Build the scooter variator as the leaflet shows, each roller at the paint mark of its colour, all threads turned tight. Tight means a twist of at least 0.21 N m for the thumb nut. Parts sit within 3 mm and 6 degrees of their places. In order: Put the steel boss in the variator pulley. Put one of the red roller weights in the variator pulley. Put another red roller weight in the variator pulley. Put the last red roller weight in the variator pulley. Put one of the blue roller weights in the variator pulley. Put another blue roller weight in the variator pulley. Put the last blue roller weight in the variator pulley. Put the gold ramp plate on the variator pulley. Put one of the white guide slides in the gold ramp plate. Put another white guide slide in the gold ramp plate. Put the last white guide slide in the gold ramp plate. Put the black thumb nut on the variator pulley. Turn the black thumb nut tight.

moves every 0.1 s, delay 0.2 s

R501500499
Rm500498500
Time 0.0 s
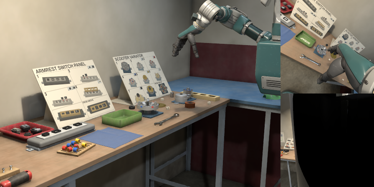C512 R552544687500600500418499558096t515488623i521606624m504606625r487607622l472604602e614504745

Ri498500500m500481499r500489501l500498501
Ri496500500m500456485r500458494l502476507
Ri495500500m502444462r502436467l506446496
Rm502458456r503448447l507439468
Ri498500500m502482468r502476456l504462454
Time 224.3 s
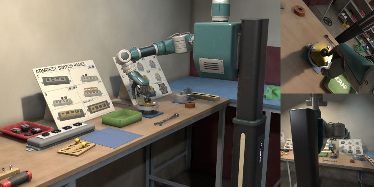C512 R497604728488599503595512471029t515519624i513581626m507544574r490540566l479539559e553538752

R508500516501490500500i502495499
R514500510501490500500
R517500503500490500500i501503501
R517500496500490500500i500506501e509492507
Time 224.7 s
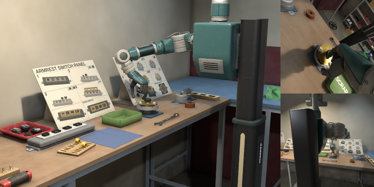C512 R499604734488599502598512484022t515519624i516569624m507544574r490540566l479539559e555537753

R517501490500491499500i500508501e505487505
R517501484500491496500i499511501e498492500
R515502481499492493500i498511501e493495496
R509501485499495491500i498508501e487494492
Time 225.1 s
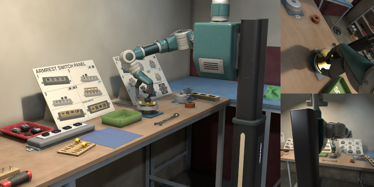C512 R505605733489599501599511497024t515519624i517572625m507544574r490540566l479539559e558533756

R502500494500498492500i499501500e486496491
Ri500497500e493499495
Ri500496500
hold
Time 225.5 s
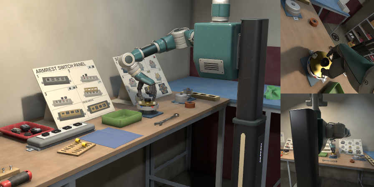C512 R507605729499600500600500503027t515519624i515578625m507544574r490540566l479539559e553531753

hold
R502500497
R503501497
hold
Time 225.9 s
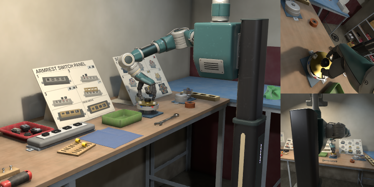C512 R508605729499600500600501502026t515519624i515575626m507544574r490540566l479539559e554532753

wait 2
Rt500502501i500497500
Rt500507501i500491500
Rt500505501i500494500
Rt500509498i501491498m500500499r500500499
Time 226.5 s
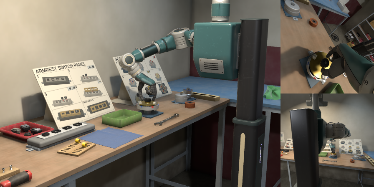C512 R508605729499600500600501502024t515519624i515574626m507544574r490540566l479539559e554532753

Rt501519495i502482495m500500497r500500497l500500498
Rt502529490i504473490
R501499499500503499500t502530489i504472489m500500497r500500497l501500497
R501499499500519500500t503530489i505471489m500500497r500500497
R501499498501537500500i505472489m500500497r500500497l501501498e511507507
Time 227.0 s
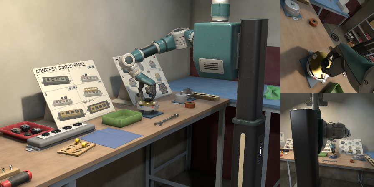C512 R508606729499600500600501502015t515525624i516566625m507544571r490540564l479539557e554532753

R501499498501546500500m500500497r500500497l500501498
R501500498501547500500t504529490i505474490m500500497r500500497l500500498e521506512
R501500498501548501500t503528491i504475491m500500497l500500498
R502500498500548501500t504526492i504477492m500500497r500501497l500501498e531504516
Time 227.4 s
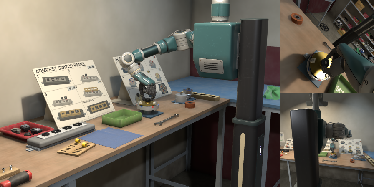C512 R508605729500600500588500452015t514525624i515566625m507544568r490540560l479540555e560535757

R502500498500548500500t505525492i503478492m500500497l500501498
R501500497500548500500t505524493i503480493m500501498
R502501497501549500500t507522494i501481494m500501498r500501499l500501499e540501514
R502501497501549501500i502482494
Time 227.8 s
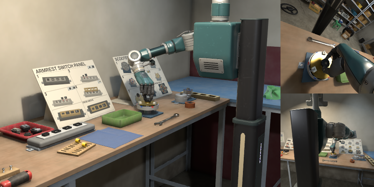C512 R508605729500600501538500407015t512525624i517565625m507544564r490541557l479541552e574536764

R502501497501548501500t507522494i503483495r499501499l500501499e543493511
R502501497500548500500t507521494r499501499
R503501497500547500500t507523493i502482494
R503502498501546500500t508525492i503480493r500501499e528483504
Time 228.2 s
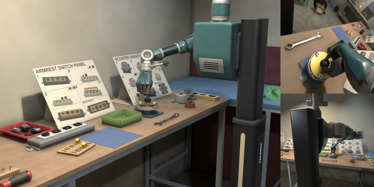C512 R508605729500600501470501405016t513524624i516566625m507545562r490542556l478542551e591533768

R503502497501540500500
R503501497501533500500t509525492i504477492r500501500e510481502
R503502497501530500500t509526492e503482500
R503502497501529500500t510526492i503476491
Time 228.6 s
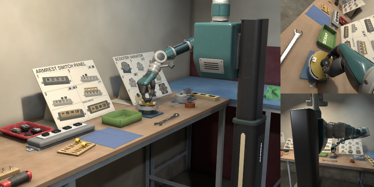C512 R508605730500600500421500439015t511526624i516566625m507545562r490543556l478542551e599526770

R503501497501529500500t511526492
R503502498501529499500t514525492i503477492
R502502499501528500500t514523493i503479493
R502501499501524500500t515522493i503479493
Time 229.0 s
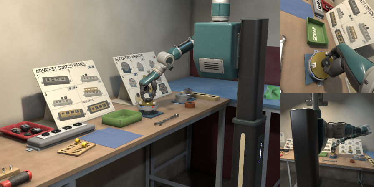C512 R508605729500600500403500475014t509527623i515567625m507545562r490543556l478542551e600526770

R502501499501520500500i502480494
R500500499500494500500t516521493
hold
Rt516522493i502480493
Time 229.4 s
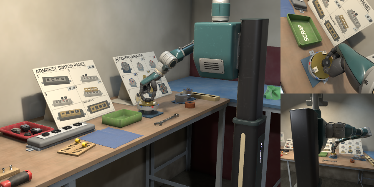C512 R508605729499600500400499503014t509527623i516567625m507545562r490543556l478542551e601529770

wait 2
Rt509513497i501488497
Rt502502500i500498500
Rt500499500i500501500
Rt501499500i500502500
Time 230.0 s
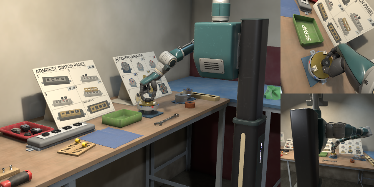C512 R508605729499600499400499491015t512526624i516567625m507545562r490543556l478542551e601528770

Rt501498500i500502500
Rt501498500i500502500
Rt501493500i499506500m500499503r500499502l500499502
Rt502495500i499506500m500499506r500499504l500499503
Ri499503500r500498507l501498506
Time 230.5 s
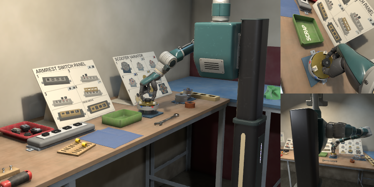C512 R508605729499600499400499492020t512523624i516571625m507545562r490543556l478542551e601528770

Rt502499500m500500506l500499504
R500496499m499500506r500500504
R500487499r500500502l500500502
R501477500m500500503r500500502
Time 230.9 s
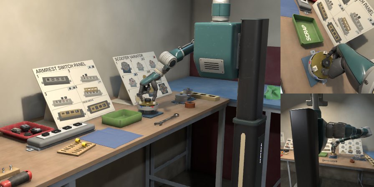C512 R508605729499600499400499492026t514519624i515575625m507544570r490541563l478540556e601528770

R504469503e512482499
R506468507m500500501r500500502l501500501
R507475507r500499501
R505485505l500500501
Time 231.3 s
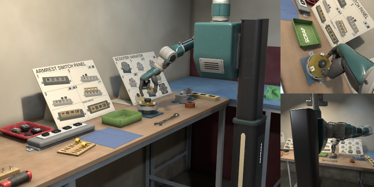C512 R509595730499600500400499492026t515518624i515575625m506544574r490541565l478540558e605522770

R502493502
Rl500499501
hold
hold
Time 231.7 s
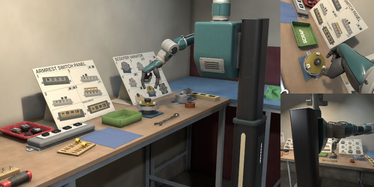C512 R511590733499600500400499492026t515518624i515575625m506544574r490540566l478540559e608521770

hold
hold
hold
hold
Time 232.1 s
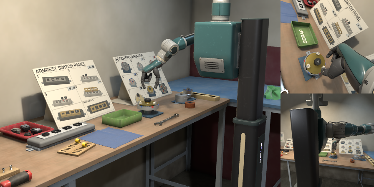C512 R511590733499600500400499492026t515518624i515575625m506544574r490540566l478539560e608521770

hold
hold
hold
hold
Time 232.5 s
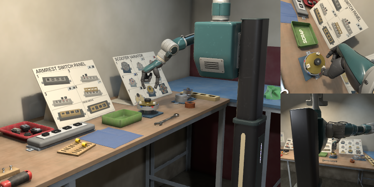C512 R511590733499600500400499492026t515518624i515575625m506544574r490540566l478539560e608521770

done
